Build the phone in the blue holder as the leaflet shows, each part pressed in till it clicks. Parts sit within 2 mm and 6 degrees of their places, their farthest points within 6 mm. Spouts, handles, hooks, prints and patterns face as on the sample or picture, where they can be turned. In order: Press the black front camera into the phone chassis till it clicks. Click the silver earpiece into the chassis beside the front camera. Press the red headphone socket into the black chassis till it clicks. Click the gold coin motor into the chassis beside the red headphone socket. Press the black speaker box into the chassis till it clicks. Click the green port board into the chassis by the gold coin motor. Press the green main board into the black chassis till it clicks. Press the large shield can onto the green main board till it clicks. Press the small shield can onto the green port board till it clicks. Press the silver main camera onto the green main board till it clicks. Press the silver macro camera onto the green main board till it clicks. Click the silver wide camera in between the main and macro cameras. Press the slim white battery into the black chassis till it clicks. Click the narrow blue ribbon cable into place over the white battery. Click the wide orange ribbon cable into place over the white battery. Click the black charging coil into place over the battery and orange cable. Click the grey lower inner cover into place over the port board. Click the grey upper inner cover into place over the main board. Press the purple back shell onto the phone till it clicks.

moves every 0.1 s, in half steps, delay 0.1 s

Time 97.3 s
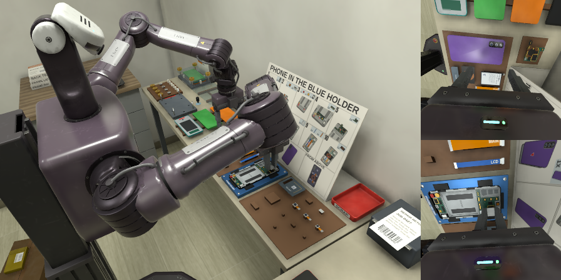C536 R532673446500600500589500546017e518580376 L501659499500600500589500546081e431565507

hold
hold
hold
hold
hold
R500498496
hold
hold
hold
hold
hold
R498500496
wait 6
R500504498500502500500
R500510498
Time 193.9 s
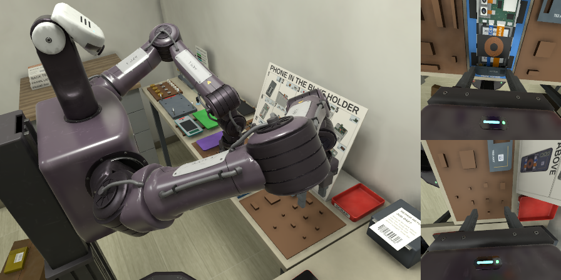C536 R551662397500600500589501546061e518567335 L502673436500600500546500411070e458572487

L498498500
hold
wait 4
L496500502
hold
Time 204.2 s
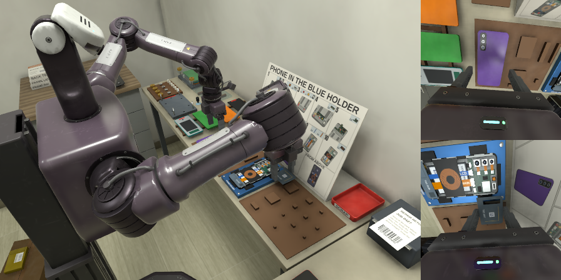C536 R537671438500600500589500546054e518575372 L488665500500600500546500411083e419570514

R463504550e481506551
R474506536
R483504519
R492500506
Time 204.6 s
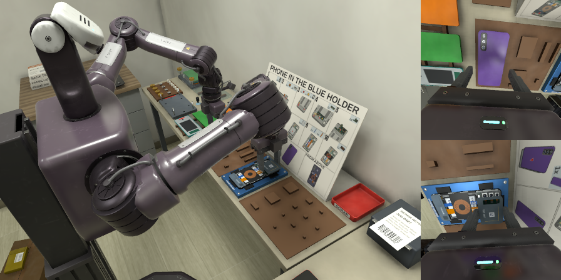C536 R530673449500600499589500546054e515577380 L488665500500600500546500411083e419569514

R496500500
hold
R498498498
hold
hold
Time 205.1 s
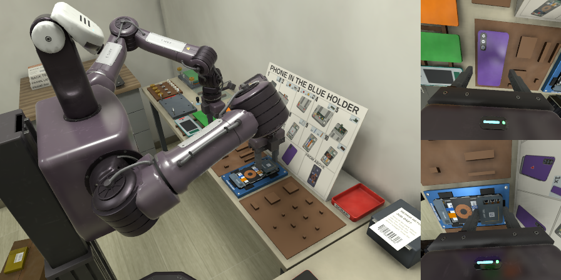C536 R529673450500600500589500546054e515577381 L488665500500600500546500411083e419569514

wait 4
R500504496
R502510496
R500510496
R498508498
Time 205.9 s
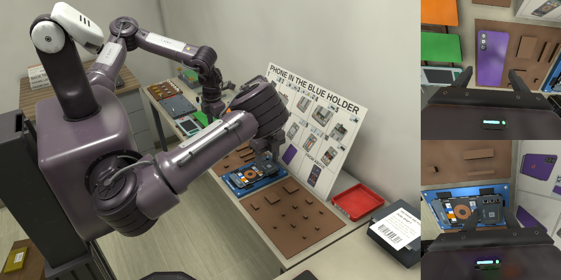C536 R530674450500600500589500546054e515577381 L488665500500600500546500411083e419569514

hold
R500502496502500500510
R500500496502500500505
hold
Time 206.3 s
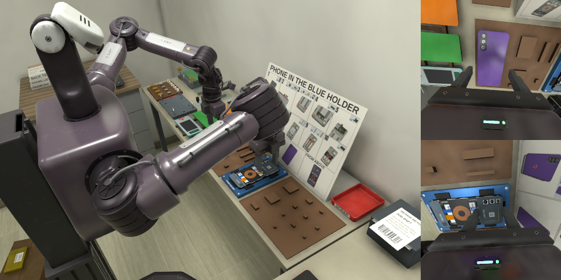C536 R529675450500600500589500546054e515578381 L488665500500600500546500411083e419569514

hold
hold
R498494496
R500490498
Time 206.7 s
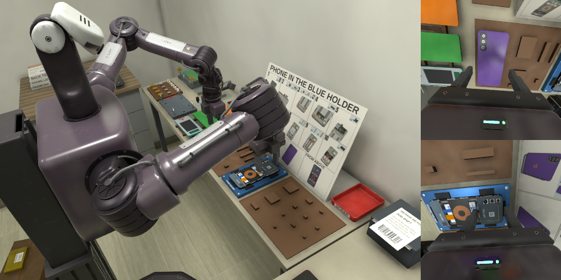C536 R529675450500600500589500546059e515578381 L488665500500600500546500411083e419569514

R500490498
hold
hold
R498498496500500500463
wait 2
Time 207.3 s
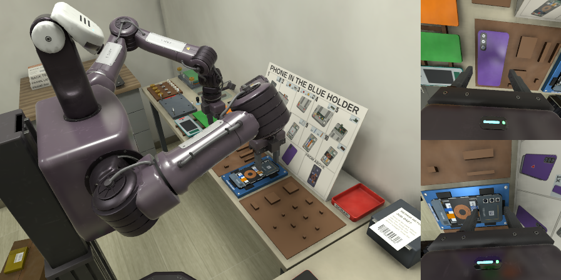C536 R530674450500600500589500546059e515577380 L488665500500600500546500411083e419569514

hold
hold
hold
hold
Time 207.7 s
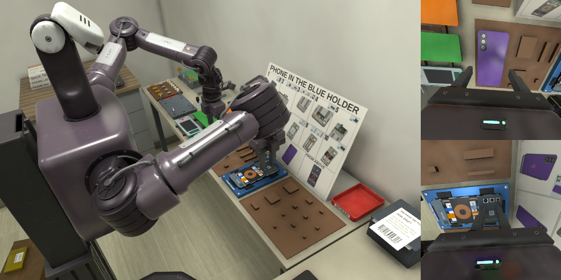C536 R530674450500600500589500546022e515577380 L488665500500600500546500411083e419569514

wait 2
R498502498
R498506498
R500510496
R500514496
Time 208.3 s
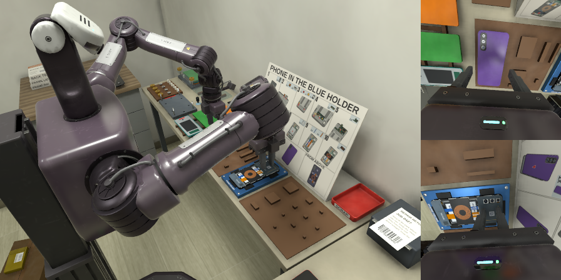C536 R529674450500600500589500546022e515578381 L488665500500600500546500411083e419569514

R500520496
R500526496
hold
R500526496
